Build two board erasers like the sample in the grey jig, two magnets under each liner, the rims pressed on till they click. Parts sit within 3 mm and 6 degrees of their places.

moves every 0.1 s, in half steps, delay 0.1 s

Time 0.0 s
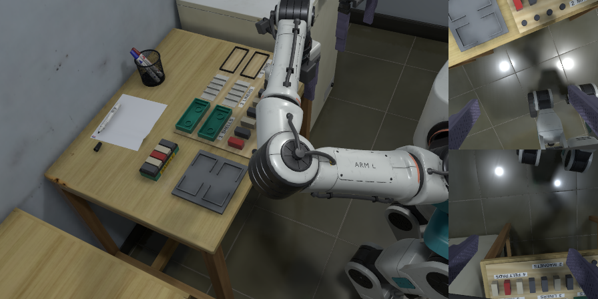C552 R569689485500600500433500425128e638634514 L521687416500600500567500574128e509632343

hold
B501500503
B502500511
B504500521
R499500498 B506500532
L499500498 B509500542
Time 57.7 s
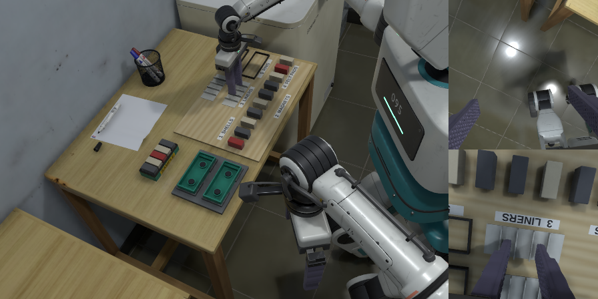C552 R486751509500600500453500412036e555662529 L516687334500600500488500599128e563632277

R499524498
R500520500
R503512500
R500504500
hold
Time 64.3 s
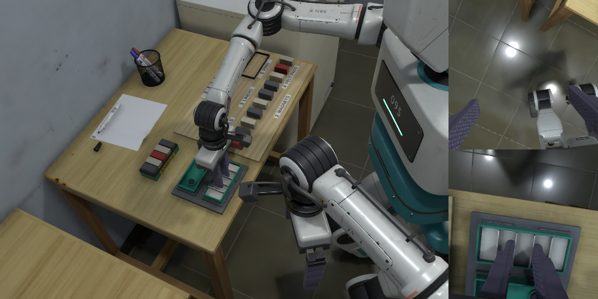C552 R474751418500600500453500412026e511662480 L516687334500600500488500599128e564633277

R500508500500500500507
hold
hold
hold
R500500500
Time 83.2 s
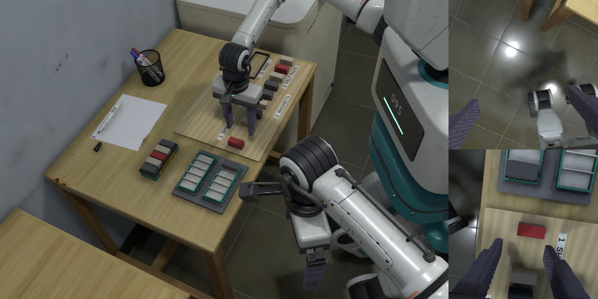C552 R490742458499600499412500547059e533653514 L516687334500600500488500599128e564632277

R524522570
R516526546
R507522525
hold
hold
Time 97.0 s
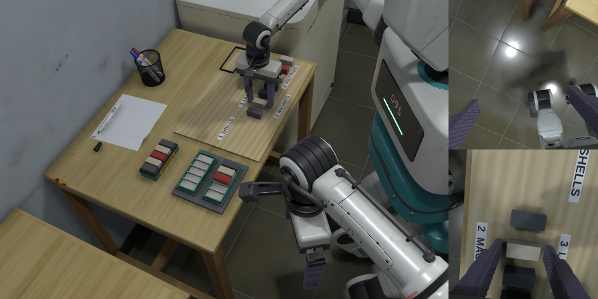C552 R505754492500600501412500547059e564664532 L516687334500600500488500599128e564632277

R500500500500500500485
hold
hold
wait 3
R500498500
R500488500
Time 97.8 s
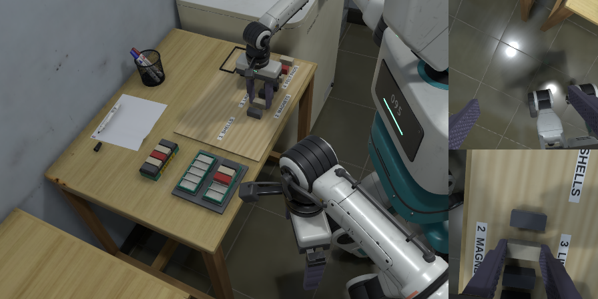C552 R505754492500600501412500547046e564664532 L516687334500600500488500599128e564632277

R499476496
R490460477
R479450453
R471456431
R466468417
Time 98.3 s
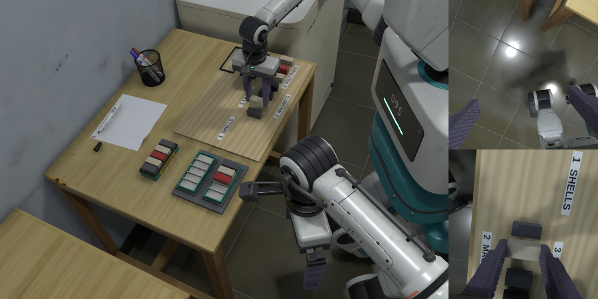C552 R502744485500600501412499547046e561662531 L516687334500600500488500599128e564632277

R462478413e420468459
R463484410
R461488408
R461492408
R461494408
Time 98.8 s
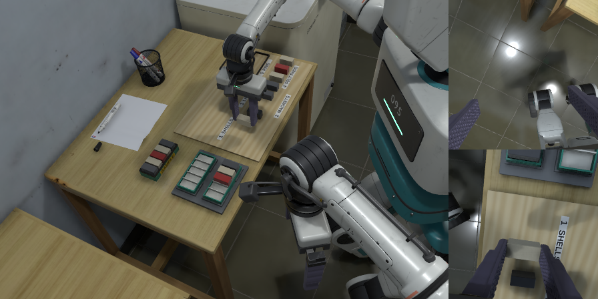C552 R490739457500600501412500547046e534654515 L516687334500600500488500599128e563632277

R461494408
R461498408498500501500
R461500408e446492421
R463502410
R463504410
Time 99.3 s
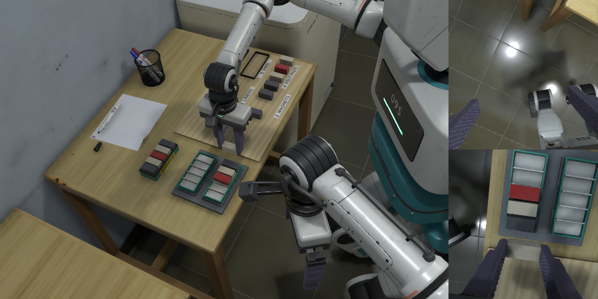C552 R480738434500600501412500547046e520652498 L516686334500600500488500599128e563632277

R463508414
R466512425
R476514443
R484516464
R492510483
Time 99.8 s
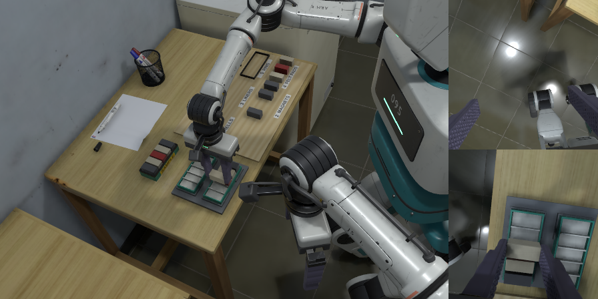C552 R472742413500600501412500547046e510656474 L516687334500600500488500599128e563632277

R496504495
hold
hold
R501516502
R498530501498500501500
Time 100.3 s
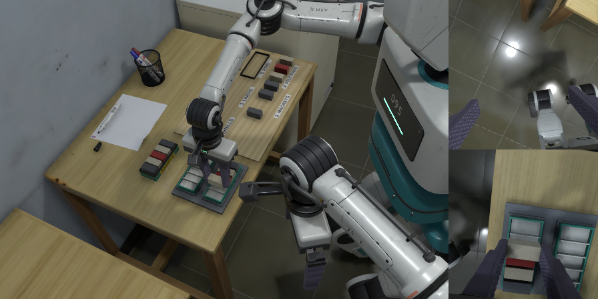C552 R471742412500600500412500547046e510656474 L516687334500600500488500599128e563632277

R498528501
R500518500
R500514500
R500512500
R500508500
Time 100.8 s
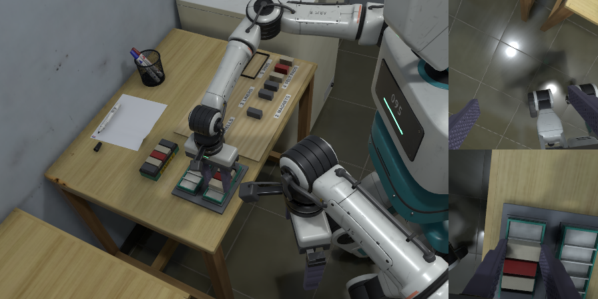C552 R471749413499600500412500547046e510660474 L516687334500600500488500599128e564632277

hold
hold
R500502500500500500508
hold
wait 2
R500488500
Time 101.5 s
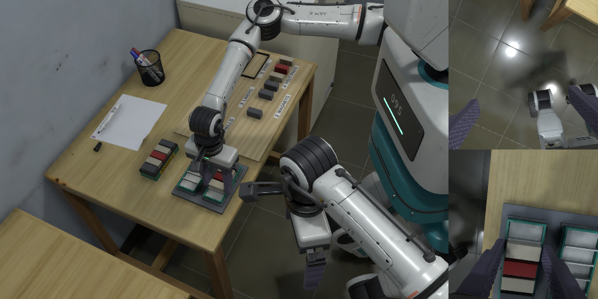C552 R471750413499600500412500547054e510660474 L516687334500600500488500599128e564632277

R500468500
R508460517
R519466546
R527476570500500500505
R533486584e532480579
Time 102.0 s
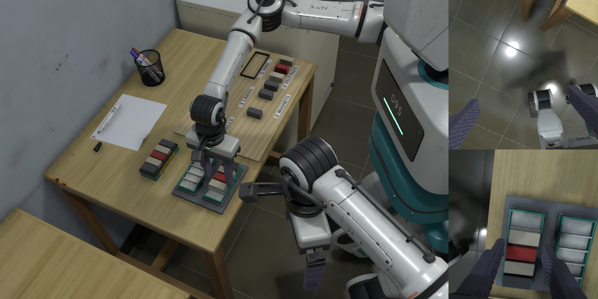C552 R473742417499600500412499547054e512656480 L516687334500600500488500599128e564632277

R536492588
R537496590
R537498590
R537500590
R537502590
